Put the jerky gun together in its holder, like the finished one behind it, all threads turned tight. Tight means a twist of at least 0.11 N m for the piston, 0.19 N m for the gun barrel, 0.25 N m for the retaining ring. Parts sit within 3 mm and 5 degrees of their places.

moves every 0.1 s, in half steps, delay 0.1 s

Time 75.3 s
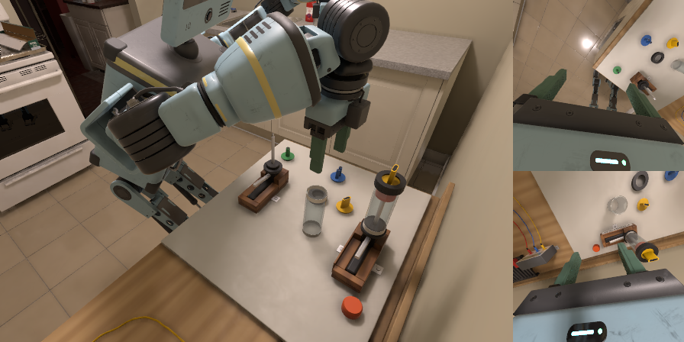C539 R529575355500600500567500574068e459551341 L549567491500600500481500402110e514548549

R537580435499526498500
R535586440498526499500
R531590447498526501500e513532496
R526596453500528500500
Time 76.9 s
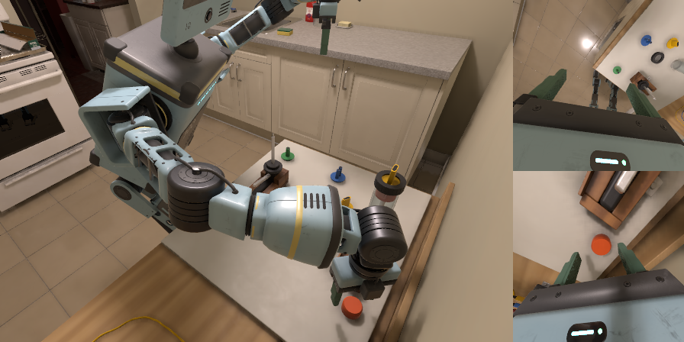C539 R546644325500600500599500517068e470582339 L549567491500600500481500402110e514548549

R505522496
R508546493
R507554496
R504544499499500498491e507514504
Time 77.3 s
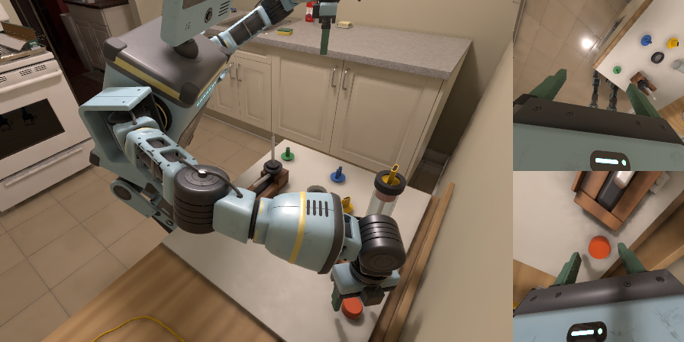C539 R547648324500600500598500517068e472584340 L549567491500600500481500402110e514548549

R500526500
R500512500500500500466
hold
R500504500
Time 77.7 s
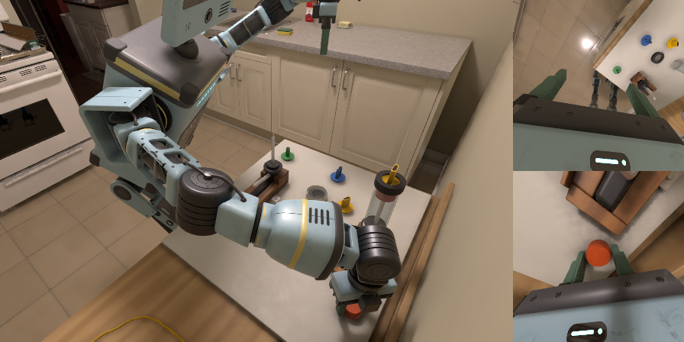C539 R547655324500600500599500517045e473586341 L549567491500600500481500402110e514548549

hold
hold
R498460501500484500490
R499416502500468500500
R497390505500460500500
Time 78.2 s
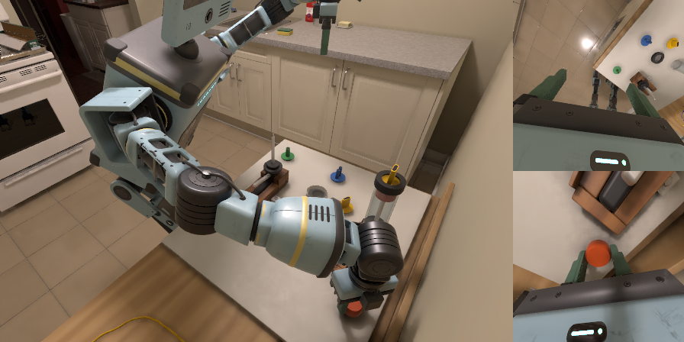C539 R547652324500600500598500522041e472585341 L549568491500600500481500402110e514548549

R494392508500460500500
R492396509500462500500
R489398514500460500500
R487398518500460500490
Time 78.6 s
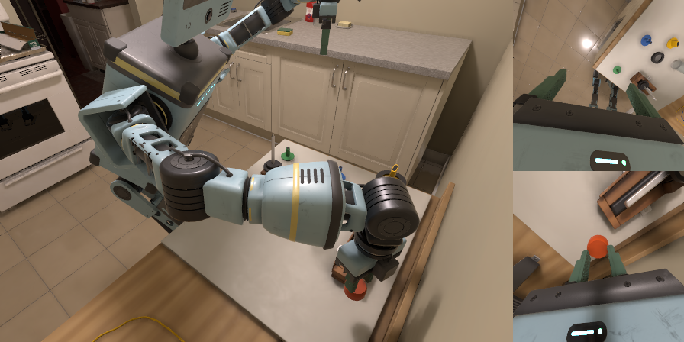C539 R546626326501600500585500552031e469575339 L549568491500600500481500402110e514548549

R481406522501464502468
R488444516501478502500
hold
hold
